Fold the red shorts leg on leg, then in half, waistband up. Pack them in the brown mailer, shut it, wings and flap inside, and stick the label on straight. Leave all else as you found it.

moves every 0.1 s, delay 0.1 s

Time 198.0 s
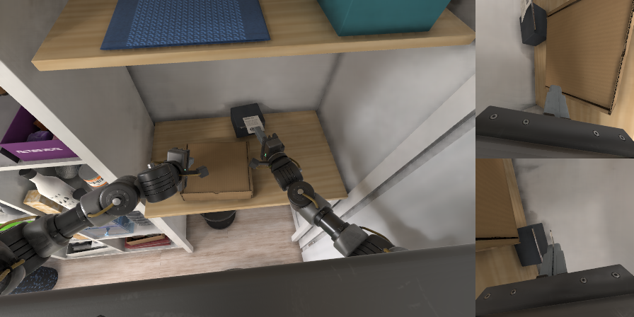C558 R517657381460506592499400506000e579638265 L462654348515569570486572432000e386619268 E494557

R487494466498504499500
R482495464498504500500
R478497464498504500500
R475499465498504500500
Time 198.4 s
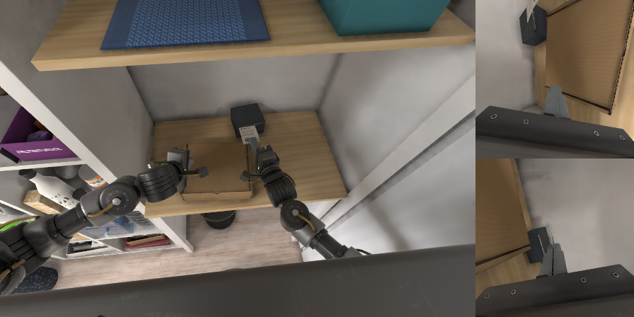C558 R511655367466510594499400510000e576641253 L462654348515569570486572432000e386619268 E494557

R475500469498504500500
R473502470498504499500
R471503470498504499500
R470504474498504500500
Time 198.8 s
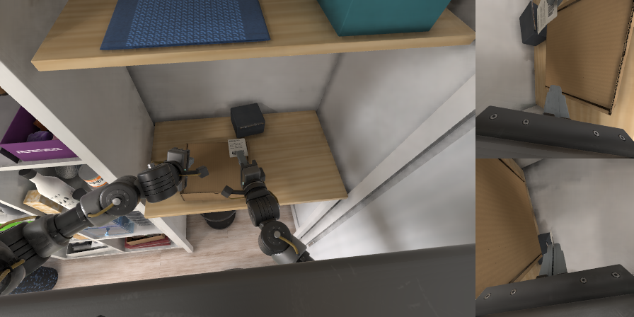C558 R499655354472513595499401513000e565643241 L462654348515569570486572432000e386619268 E494557

R471505479498504500500
R474507485498503499500
R476509491498502500500
R480513495499502500500e479497515
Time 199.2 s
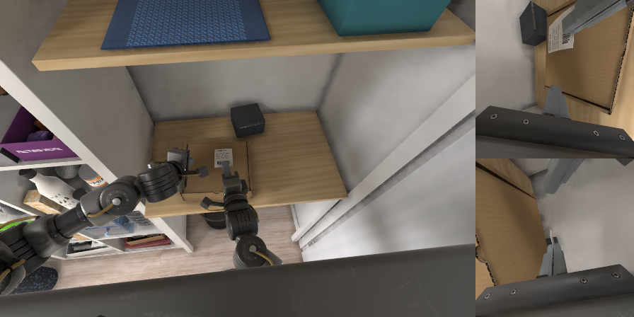C558 R488657346476516596499401517000e552642235 L462654348515569570486572432000e386619268 E494557

R484515496e486498521
R490511498499501500500e492499519
R496505498499500500500e494499513
Re497499510
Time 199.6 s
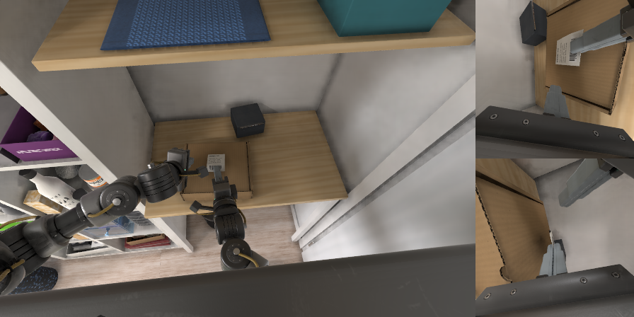C558 R482662345478517596499402518000e546641238 L462654348515569570486572432000e386619268 E494557

R500500498
hold
R499502499 L503502502
R500505499 L505503508499501501500
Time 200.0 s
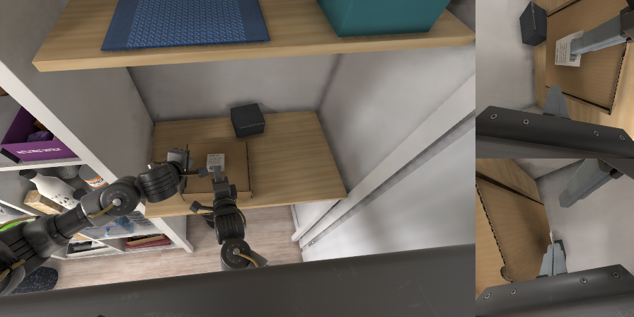C558 R482662345478517596499402518000e546641238 L462654348515569570486572432000e386619268 E494557

R500506499 L508505512497502501500
R500507499e498500513 L510507512497503501500
R500507499e499501516 L512508513496503501500
R500507499e500500516 L512508514496503501500
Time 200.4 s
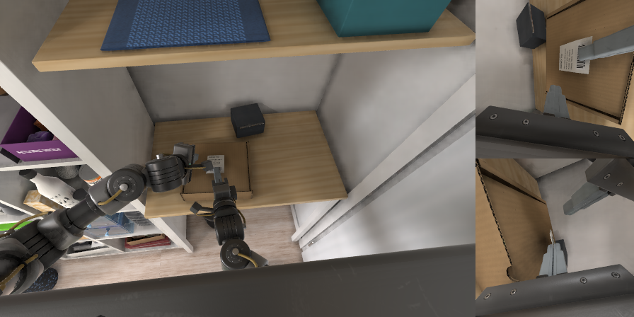C558 R481665345478518596499402518000e546641239 L466656353516572567482569430000e392622270 E494557

R500506499e498500513 L513510512496504501500
R500506499e497499510 L513511511496504501500
R500506498e496499509 L512512508497503501500
R500505497 L512512506498501501500
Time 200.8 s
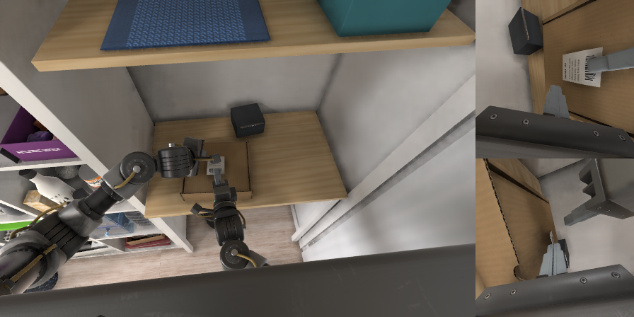C558 R482667345478517596499402518000e547641241 L471660359519577562478564427000e402624275 E494557

R500505497 L512513505
R500504498 L511514503
R500503498 L509513502
R500502498 L508511501
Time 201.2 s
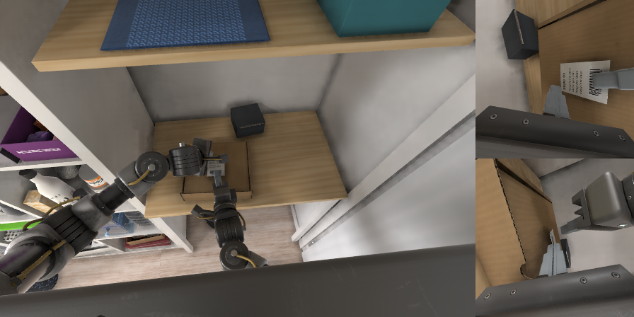C558 R482669345478517596499402518000e547641241 L476666361518578560477563426000e406623278 E494557

R500502498 L505507500
L502504499
hold
hold
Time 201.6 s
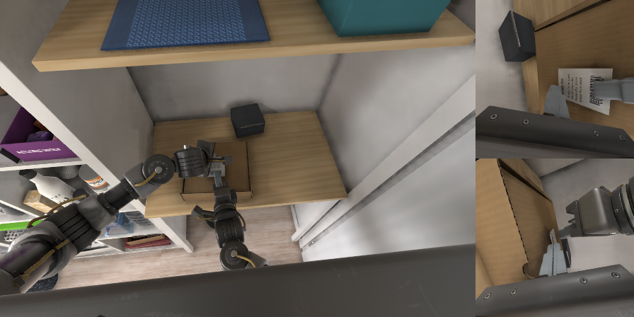C558 R482670344478518596499402518000e547641241 L478669362518578560477563426000e407623279 E494557

hold
hold
hold
L499500498
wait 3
L500501499
L500504499
L500506499
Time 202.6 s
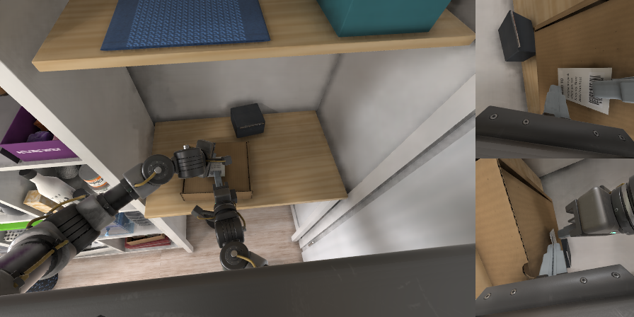C558 R482670344478518596499402518000e547641241 L478669362518578560477563426000e407623279 E494557

L500506499
L499506499
L499505499
L500504499
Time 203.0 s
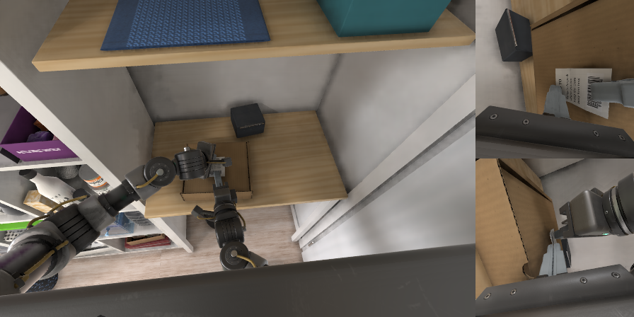C558 R482670345478518596499402518000e547641241 L478671362518577561477563426000e407623279 E494557

L500504499
hold
hold
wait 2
R500499499500500500513
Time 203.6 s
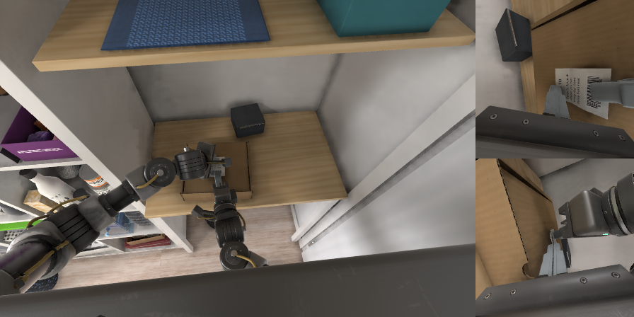C558 R482670345478518596499402518000e546641241 L478671362518577561477563426000e407623279 E494557

R500499500
R500498500
R500498499
R500499497
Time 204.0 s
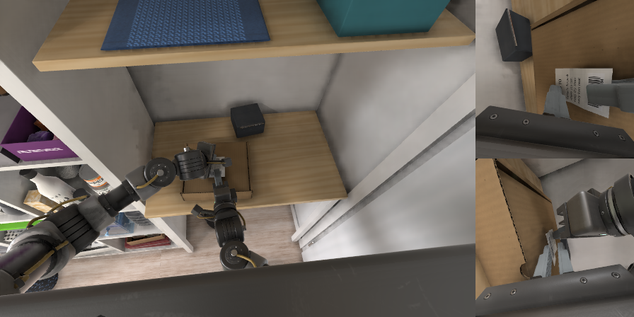C557 R482669345478518596499402518013e547641241 L478671362518577561477564426000e407623280 E494557

R500500494
R500500489
R501500486
R501499484
